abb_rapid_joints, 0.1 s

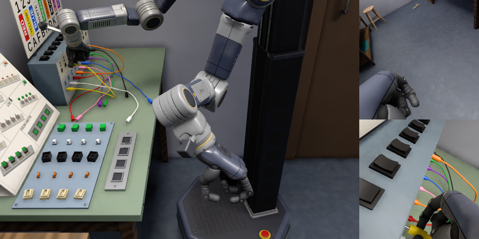R joints 20 46 -41 55 -2 -99 123, 587 -311 910, 23 7 -97, -32 -94 -14, 1, tips 18 34 106, 19 57 108, 7 45 63, -10 43 56, -22 41 51. L joints 10 25 43 94 -55 -106 98, 260 538 955, 13 20 -97, 95 -29 7, 10, tips 18 -29 106, 18 -65 107, 6 -43 74, -10 -40 66, -22 -39 59. Torso joints 692. Base. Camera 445 1000 1531, -17 -79 -58, -97 23 -4
T_ROB_R: MoveAbsJ [19.6,46.1,-41.2,55.2,-1.7,-99.3,123.3], vmax, fine, tool0;
T_ROB_R: g_MoveTo 1.4;
T_ROB_R: Set_thumb [17.8,34.4,105.8];
T_ROB_R: Set_index [19.5,56.7,108.0];
T_ROB_R: Set_middle [6.6,44.9,62.6];
T_ROB_R: Set_ring [-9.8,42.5,55.9];
T_ROB_R: Set_little [-21.9,41.4,51.1];
T_ROB_L: MoveAbsJ [10.2,25.0,43.4,93.9,-54.6,-105.7,98.0], vmax, fine, tool0;
T_ROB_L: g_MoveTo 9.8;
T_ROB_L: Set_thumb [17.5,-29.1,105.9];
T_ROB_L: Set_index [17.6,-64.6,107.5];
T_ROB_L: Set_middle [6.5,-43.1,73.8];
T_ROB_L: Set_ring [-9.8,-40.5,65.9];
T_ROB_L: Set_little [-21.7,-39.2,59.2];
Set_torso [692.0];
Set_base [0.0,0.0,0.0];

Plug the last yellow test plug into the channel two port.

T_ROB_R: MoveAbsJ [18.3,47.7,-40.3,52.0,-1.3,-98.7,124.6], vmax, fine, tool0;
T_ROB_R: g_MoveTo 0.0;
T_ROB_R: Set_thumb [18.6,40.5,102.9];
T_ROB_R: Set_index [20.3,49.7,104.0];
T_ROB_R: Set_middle [6.6,44.9,62.5];
T_ROB_R: Set_ring [-9.9,42.7,55.6];
T_ROB_R: Set_little [-21.6,41.4,51.2];
T_ROB_L: g_MoveTo 10.0;
T_ROB_L: Set_thumb [17.6,-29.0,105.9];
T_ROB_L: Set_index [17.5,-64.4,107.4];
T_ROB_L: Set_middle [6.5,-43.2,74.0];
T_ROB_L: Set_ring [-9.8,-40.3,65.6];
T_ROB_L: Set_little [-21.2,-39.1,58.5];
Set_base [0.2,-0.1,0.0];
